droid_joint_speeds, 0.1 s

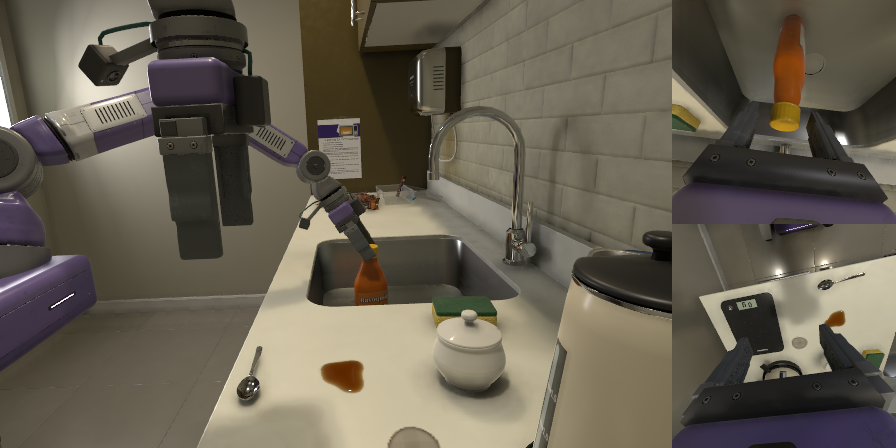R joints -11 29 -5 86 -19 69 14, 498 -176 251, 0 0 -100, 0 100 0, 94. L joints 31 55 11 67 -18 24 -24, 651 395 55, 52 -5 -85, 9 100 0, 68. Torso joints 313. Camera 600 -506 322, -2 97 -22, 100 1 -5

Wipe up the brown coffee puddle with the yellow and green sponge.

[0.00, 0.01, 0.00, -0.01, 0.00, 0.00, 0.00, 0.00, -0.07, -0.54, -0.04, 0.51, 0.03, 0.03, 0.12, 0.27, 0.000]
